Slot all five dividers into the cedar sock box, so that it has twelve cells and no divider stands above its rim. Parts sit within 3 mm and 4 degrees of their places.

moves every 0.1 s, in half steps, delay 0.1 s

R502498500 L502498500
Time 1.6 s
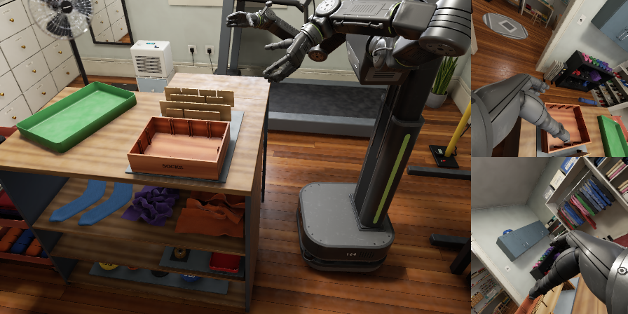C540 R501616598483496402405476518081t513490603i518589604m503590605r489590602l476588586e595662636 L518597462412541523508465593080t513510603i518411604m503411605r489410602l476412586e607563420

B502503502
B508512505
B515523510
B521534515
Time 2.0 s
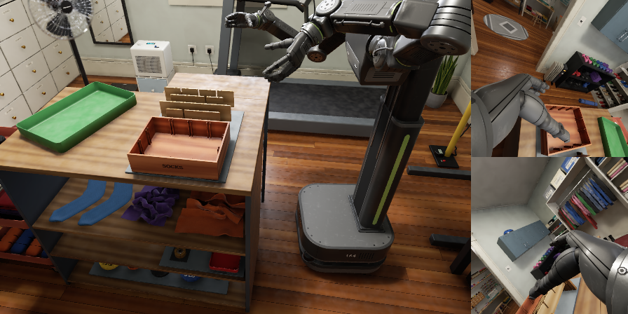C540 R497616593484495401404476517081t513490603i518589604m503590605r489590602l476588586e590661631 L516596457411541521507466594080t513510603i518411604m503411605r489410602l476412586e605563415

L495506486 B526543520
B530549523
B533552524
B533552524
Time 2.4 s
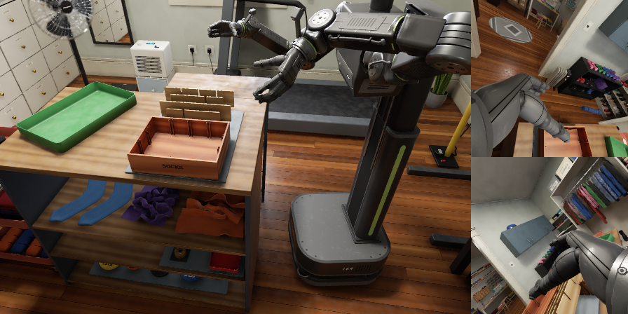C540 R479616562491496401404476510081t513490603i518589604m503590605r489590602l476588586e570661608 L508597428410541516501465594080t513510603i518411604m503411605r489410602l476412586e600563393

B531549522
B527544520
B522536517
B516526512
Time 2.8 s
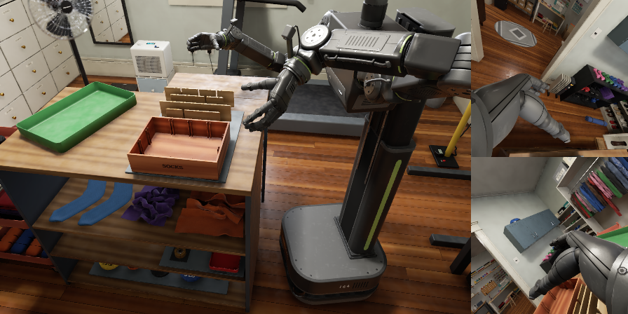C540 R465616533497496400403476504081t513490603i518589604m503590605r489590602l476588586e554661585 L502598401409541511495465593080t513510603i518411604m503411605r489410602l476412586e597563372

B509515507
hold
hold
hold
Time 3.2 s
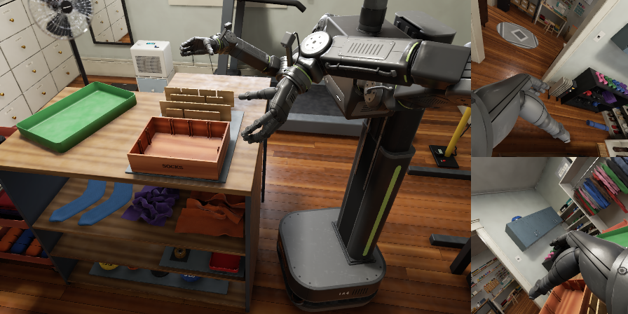C540 R463615529498496400403476503081t513490603i518589604m503590605r489590602l476588586e551662580 L502597397409541509494465594080t513510603i518411604m503411605r489410602l476412586e596563368

hold
hold
hold
hold
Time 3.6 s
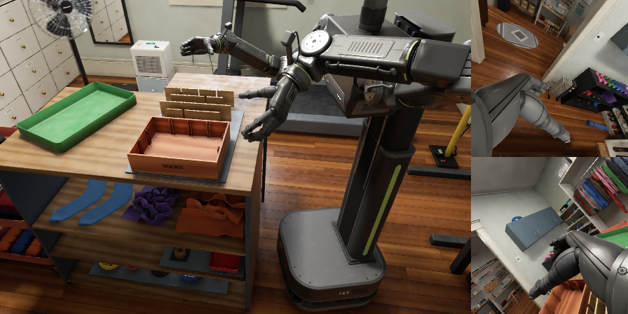C540 R463616528498496400403476503081t513490603i518589604m503590605r489590602l476588586e551661580 L501597396409541509494465594080t513510603i518411604m503411605r489410602l476412586e596563368

hold
hold
Rr500499500
Ri501500500r500485501l500495502
Ri502500500m501500500r501459492l502472506
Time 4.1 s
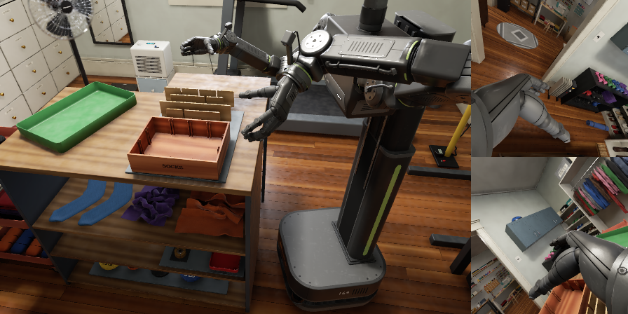C540 R463616528498496400403476503081t513490603i518589604m503590605r489589602l476588586e551661580 L501597396409541509494465594080t513510603i518411604m503411605r489410602l476412586e596563368

Rm502500500r502447467l506450491
Rr502461457l506451467
Rr501484464l502472461
Rr501497484
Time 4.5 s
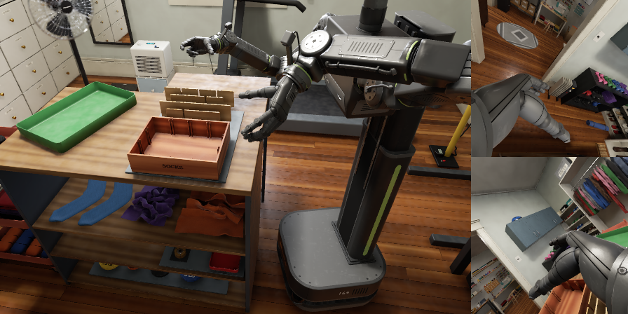C540 R463616528498496400403476503081t513490603i520589604m505590605r491534568l481533569e551661580 L501597396409541509494465594080t513510603i518411604m503411605r489410602l476412586e596563368

Rr500499494l501501490
Rt500502501i500495501m500498500r500500496l501500496
R502500500504502502500t500507501i500490501m500492500 L500502498504500500500
R502502502510504505500t500511501i500486501m500488500 L496504496512500499500e504500500
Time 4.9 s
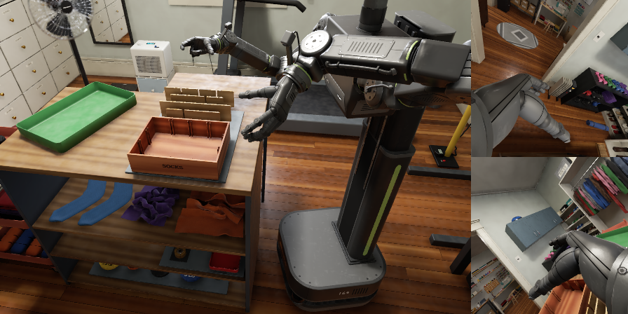C540 R463616528498496400403476503081t513490604i520586605m505589605r491534557l482532551e551661580 L501597396409541509494465594080t513510603i518411604m503411605r489410602l476412586e596563368

R500504502517508509500t500512501i500488500m500488500 L491508491522500498500e510500501
R500506502523512512500t500512500i500489500m500488500 L487510489530502498500e514500501
R500508504531514514500t500512500i500489500m500488500 L483516487536502497500e512508497
R498510504535516517500t500512500i500488500m500488500 L481518483542502497500e509524487
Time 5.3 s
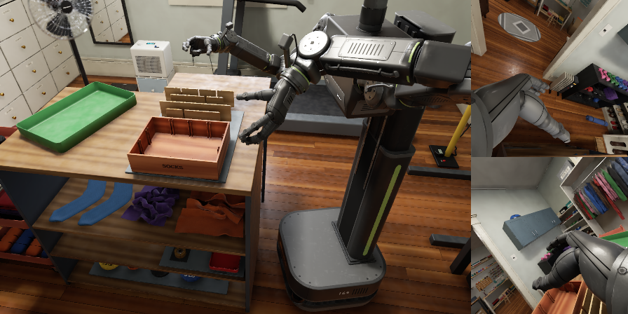C540 R463617529493506400405470505055t513505605i520571605m505574605r491534556l482532550e551660583 L499599395410540515494453588080t513510603i518411604m503410605r489410602l476412586e598564368

R498512504537518519500t500512500i500488500m500488500 L479520482546500495500e502540476
R498512502539518519500t500511500i500487500m500488500 L477520482546502495500e496550472
R498512502539518519500t500510500i500494500m500488500 L477522482546502495500
R498512502539518519500t500510500i500494500m500495500 L477522482546502495500
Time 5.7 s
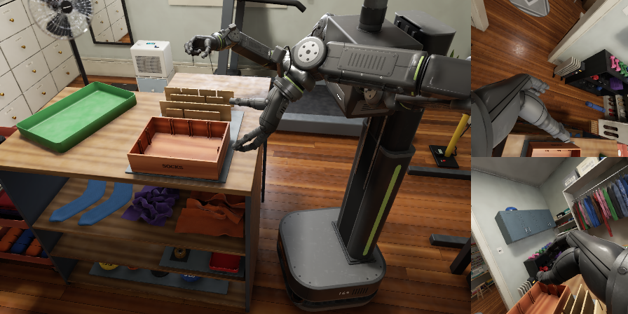C540 R461620529481526405409459507027t513518605i520556606m505559605r491534556l482532550e553656588 L495602393411537526493432573080t513510603i518411604m503410605r489410602l476412586e598571364

R500512502539518519500t500504500m500495500 L479522482546502495500
R500512504539520519500t500504500 L477520482546502495500
R500512502539520519500t500505499i500496499m500495499 L477520482546500497500
R498514502539518519500t500502500i500500499m500499500 L477520482548500498500
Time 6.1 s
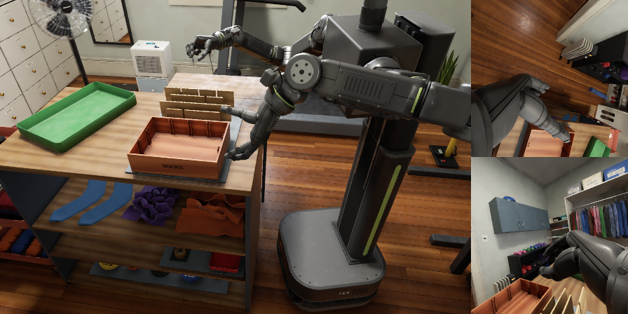C540 R460623530467544416415448506015t513525605i520552606m505553606r491534556l482532550e554654591 L491606390412531537491414551080t513510603i518411604m503410605r489410602l476412586e596581360

R498514502539518519500i500501500 L479522482548500498500
R498514502539518519500 L479522482546502495500
R498514502537518519500 L477522484546502495500
R498514500539518519500 L477522484546502495500
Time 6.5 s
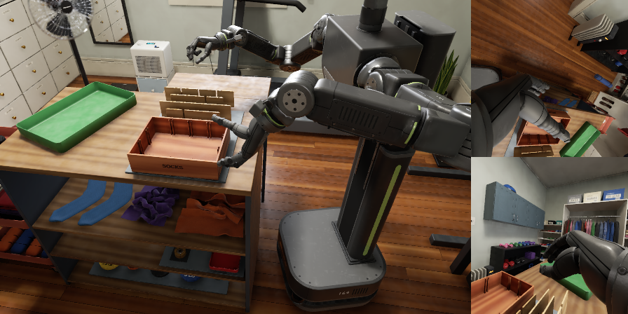C540 R459626531453557432422437502013t513527605i520552605m505552605r491534556l482532550e555654591 L487610387413521545489404525080t513510603i518411604m503410605r489410602l476412586e594589358

R498514500539518519500 L477522484546500497500
R498514500539520519500 L479520486546500497500
R498514502539520519500 L481518489546500497500
R498516502539518519500 L484516493546500495500
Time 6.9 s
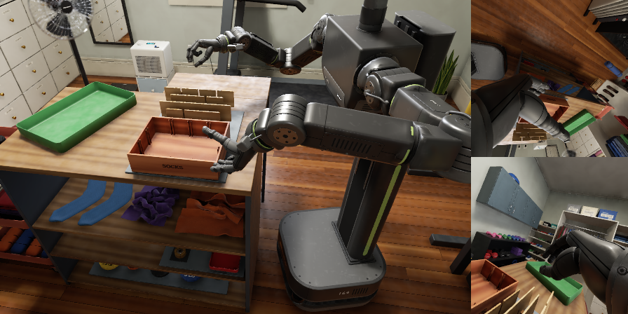C540 R458629531440564452429430495013t513526605i520553606m505552605r491534556l482532550e555657587 L482613385414510550487401498080t513510603i518411604m503410605r489410602l476412586e591592357

R498518502539512519500 L486514499546498495500
R496520502541506517500 L488512505546498495500
R496518504543500513500 L491508511546496497500
R496518504543492511500 L495506518546496497500
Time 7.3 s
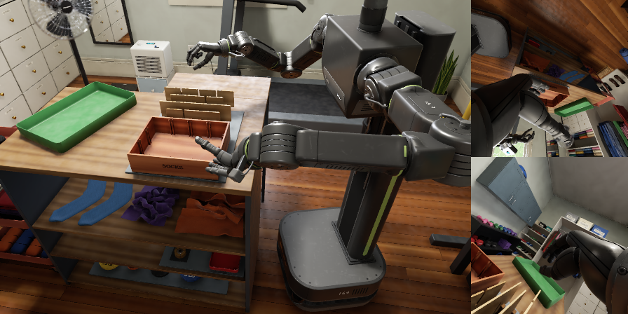C540 R457632532430566472436425482013t513526605i520553606m505552605r491534556l482532550e555658587 L479616385414498550484406470080t513510603i518411604m503410605r489410602l476412586e588593357

R496518504542484507500 L500500524546494495500
R494518506540476505500 L504496530546494495500
R494516506538474503500 L509490541546492495500
R495516508536472501500 L512486551546490495500
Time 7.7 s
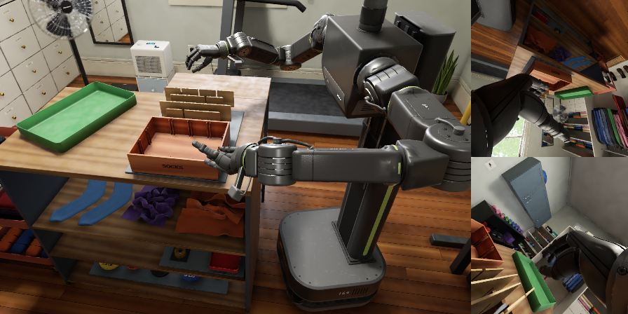C540 R455635532429568482443430458013t513526605i520553606m505552605r491534556l482532550e553648595 L479616388412487545484418445080t513510603i518411604m503410605r489410602l476412586e589596356

R496516506536472499500 L519478562547488493500
R495516508536472499500 L525472570545488493500
R495514508536470499500 L528468574545486491500
R495514508536470499500 L530470575543486491500
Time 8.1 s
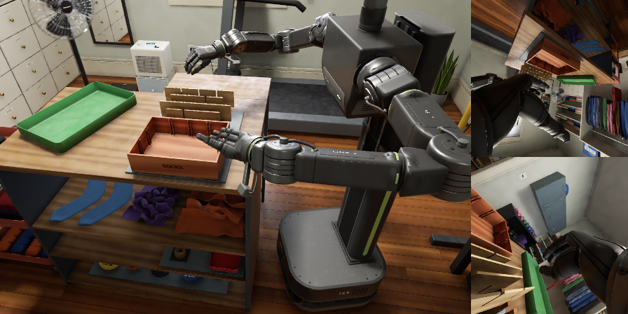C540 R454639533432572487452442435013t513526605i520553606m505552605r491534556l482532550e550634602 L481612398408480534486437424080t513510603i518411604m503410605r489410602l476412586e593603356

R495514508536472499500 L529472566543486489500
R495516508536472499500 L528476556543486489500
R496516506536472499500 L525482544543486489500
R496514504536470501500 L522488534543486487500
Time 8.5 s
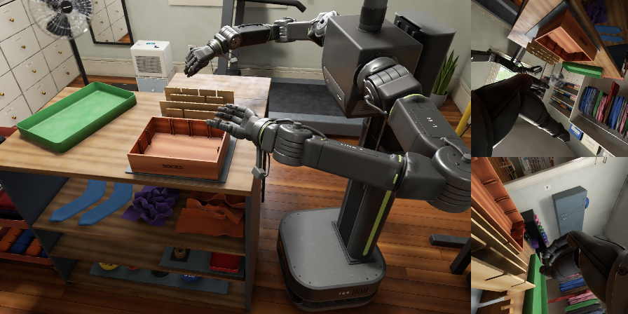C540 R453642535434575491464458417013t513526605i520553606m505552605r491534556l482532550e547626603 L485607409404479520490459409080t513510603i518411604m503410605r489410602l476412586e595610356

R496514504536470501500 L518492523543486487500
R496514504536470501500 L517496515543486485500
R496514504534474501500 L514500507541486485500
R496512502530476500500 L512502499541486485500
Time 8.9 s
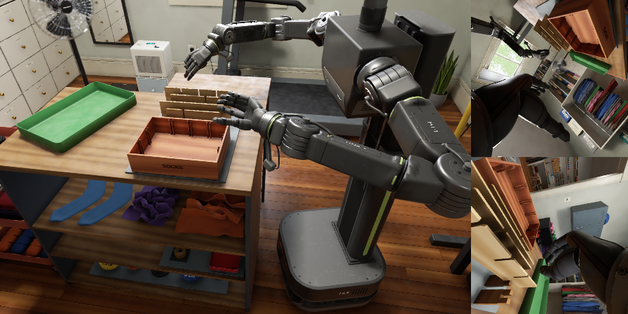C540 R452644535435576496480477405013t513526605i520553606m505552605r491534556l482532550e543625602 L487607412401484506496484401080t513510603i518411604m503410605r489410602l476412586e598613357

R498510502524482500500 L509506493541488485500
R498506502518486499500 L507508486543488483500
L505510480543488483500
L504514476541488483500
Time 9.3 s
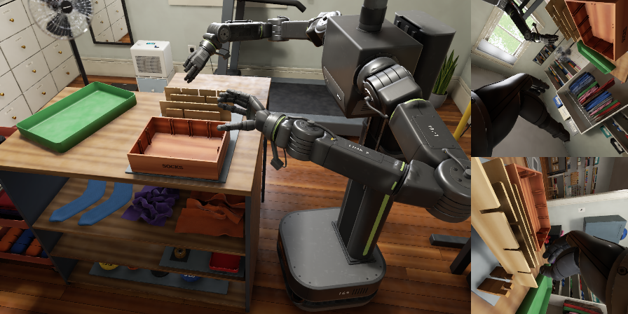C540 R451646536435576499490491401013t513526605i520553606m505552605r491534556l482532550e540626600 L488608411400494496504509400080t513510603i518411604m503410605r489410602l476412586e600618358

L502516472541488483500
L500516468541488483500
L500516468542488481500
L500516468542488481500
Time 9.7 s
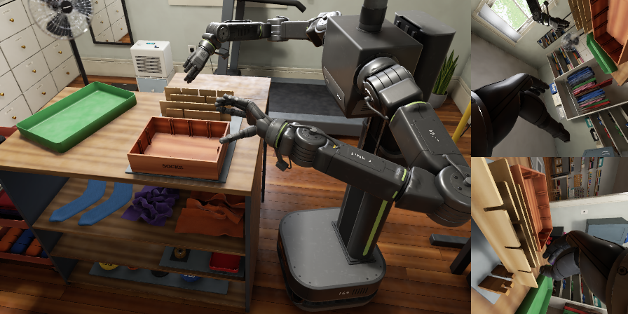C540 R451646536435576500491492401013t513526605i520553606m505552605r491534556l482532550e540625600 L488611405401506489513533406080t513510603i518411604m503410605r489410602l476412586e602623359

L500516468544488481500
L500516468543486483500
L498516468541486483500
L499516466541488483500
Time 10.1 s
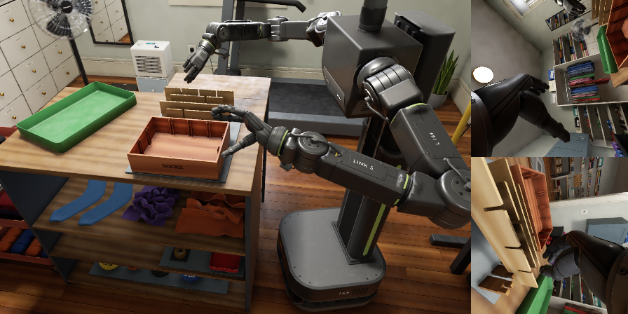C540 R451646536435576500491492401013t513526605i520553606m505552605r491534556l482532550e540626600 L488615400403521485524553419080t513510603i518411604m503410605r489410602l476412586e604627360

L499516466541488483500
L501516466541488483500
L501516466542488481500
L501516466542488481500
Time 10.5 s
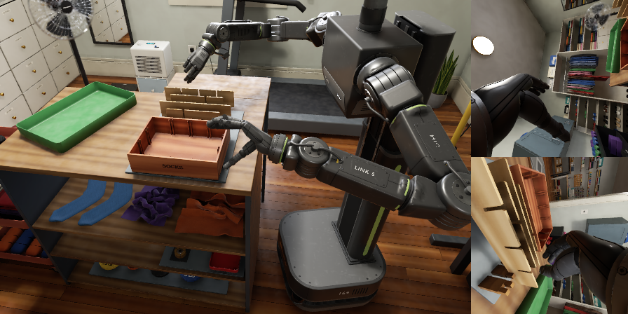C540 R451646536435576500491492401013t513526605i520553606m505552605r491534556l482532550e540626600 L487618394407534485536568436080t513510603i518411604m503410605r489410602l476412586e606629361

L499516466544488481500
L498516468541488483500
L500512476529490488500
hold
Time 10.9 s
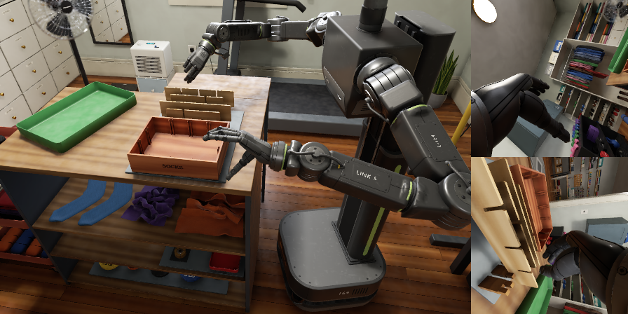C540 R451646536435576500491492401013t513526605i520553606m505552605r491534556l482532550e540626600 L487622388413547489547577457080t513510603i518411604m503410605r489410602l476412586e607629361

hold
hold
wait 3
R504498500 L504496500
L506496500
